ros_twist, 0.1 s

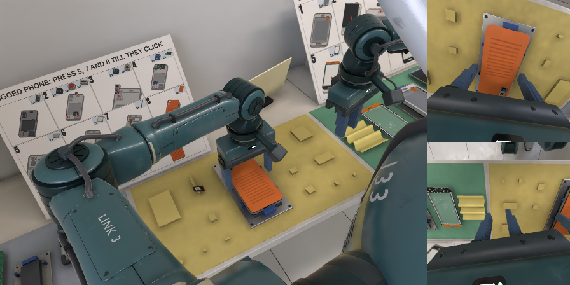R 385 -221 920, 0 0 -100, -17 99 0, 30. L 431 3 866, 0 0 -100, 6 100 0, 88. Base. Camera 39 223 1422, 66 -26 -70, -47 -87 -13

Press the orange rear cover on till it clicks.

right_twist: {linear: {x: 0.000, y: 0.000, z: 0.000}, angular: {x: 0.00, y: 0.00, z: 0.00}}
right_gripper: {position: 0.030}
left_twist: {linear: {x: -0.002, y: -0.006, z: -0.013}, angular: {x: 0.00, y: 0.00, z: 0.00}}
left_gripper: {position: 0.088}
cmd_vel: {linear: {x: 0.000, y: 0.000}, angular: {z: 0.00}}
